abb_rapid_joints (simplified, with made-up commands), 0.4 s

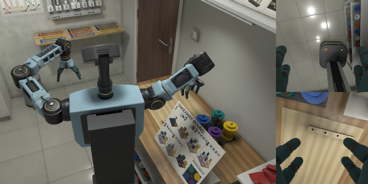R joints 6 130 -41 103 -50 57 49, 321 -557 241, 0 0 -100, -40 91 0, 69, tips 19 -43 131, 19 43 131, -19 43 131, -19 -43 131. L joints 105 38 -93 85 -79 97 -43, 524 181 329, 0 0 -100, 0 -100 0, 112, tips 19 66 131, 19 -66 131, -19 -66 131, -19 66 131. Torso joints 761. Base. Camera -824 67 1207, 77 -19 -61, -23 -97 2
T_ROB_R: MoveAbsJ [6.3,130.4,-41.4,102.7,-49.9,56.7,48.6], v10, fine, tool0;
T_ROB_R: g_MoveTo 69.3;
T_ROB_R: Set_thumb [18.8,-42.8,131.0];
T_ROB_R: Set_index [18.6,42.7,131.1];
T_ROB_R: Set_middle [-18.6,42.6,131.0];
T_ROB_R: Set_ring [-18.6,-42.5,130.9];
T_ROB_L: MoveAbsJ [104.6,38.1,-92.7,84.7,-79.2,97.4,-43.0], v10, fine, tool0;
T_ROB_L: g_MoveTo 111.7;
T_ROB_L: Set_thumb [18.6,66.1,131.0];
T_ROB_L: Set_index [18.6,-66.1,131.0];
T_ROB_L: Set_middle [-18.6,-66.1,131.0];
T_ROB_L: Set_ring [-18.6,66.1,131.0];
Set_torso [760.9];
Set_base [0.0,0.0,0.0];

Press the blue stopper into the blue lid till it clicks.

Stop;
